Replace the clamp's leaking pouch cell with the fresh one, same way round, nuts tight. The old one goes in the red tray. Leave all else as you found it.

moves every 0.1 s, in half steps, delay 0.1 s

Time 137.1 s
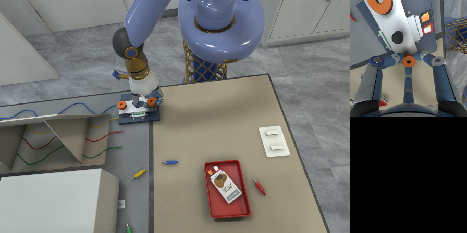C560 R464643344500600500577500563024t500481646i518510647m482511646e520527370

hold
Rt500514493i479490488m520488489
Rt500505498i492496497m507496497
R502496500500496500500t500499500i501500500m499500500
R502496500500492500500t500499500i501500500m499500500
R500498500500480500500t500498500i501501500m499501500
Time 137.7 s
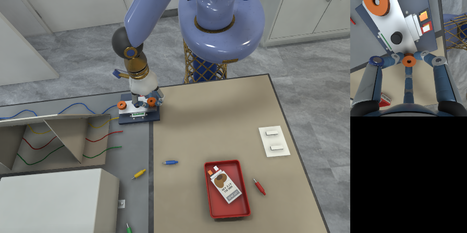C560 R464642344500600500576500565029t500479646i520511647m480512647e520527370

R500498500500462500500t500498499i501501499m498501499
R500500500500428500500t500494500i505503499m495503500
R500500502500398500500m496502500
R500500502502382500500t500496501
R500500500502378500500i501501500
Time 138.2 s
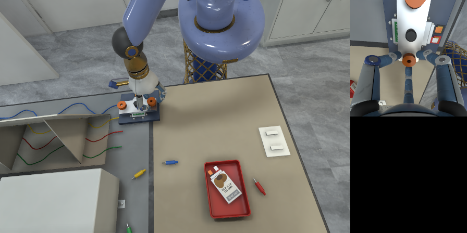C560 R464642344500600500516500599040t500473646i525514646m476514647e515524374

R500500500500378500500t500499500
R500500500500378498500t500499500
R500498500500378498500
R500500500500378500500
R500500500500380500500
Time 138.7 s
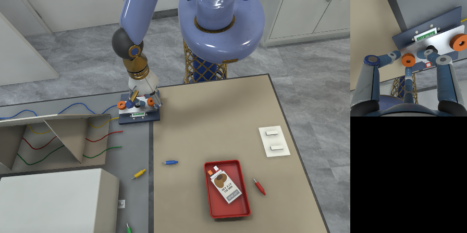C560 R464642344500600500419500559041t500472646i525514646m476514647e507521380

R500498500500380498500
R500500500500378498500
R500500500500378500500
R500500500500378500500
R500498500500378498500
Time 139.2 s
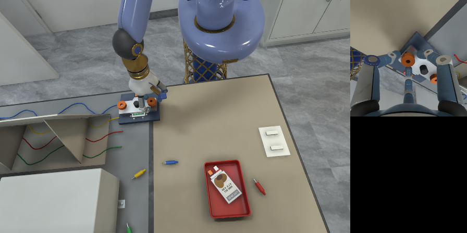C560 R464642344499600500411499454041t500472646i525514646m476514647e500519385

R498500500500380498500
R500500500500380498500
R500500500500378500500
R500500500500378500500
R500500500500378500500
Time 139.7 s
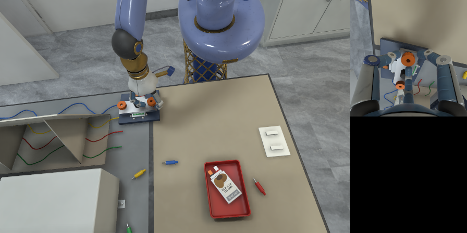C560 R463642344500600500501500400041t500472646i525514646m476514647e493519390

R500500500500380500500
R500500500500380500500
R500500500500378498500e464506525
R500500500500378498500
R500500500500378500500
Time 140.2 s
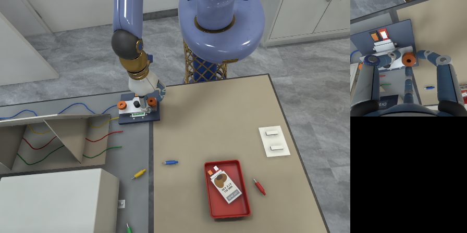C560 R463642344500600500594500465041t500472646i525514646m476514647e485521396

R500500500500378500500
R500500500500380500500
R500500502500380500500
R502500500498378500500
R500500500498378498500
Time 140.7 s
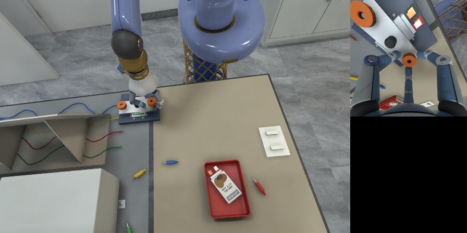C560 R463642344500600500580500560041t500472646i525514646m476514647e477524401

R500500500500386498500
R498500500500428500500
R500500500500472500500
hold
hold
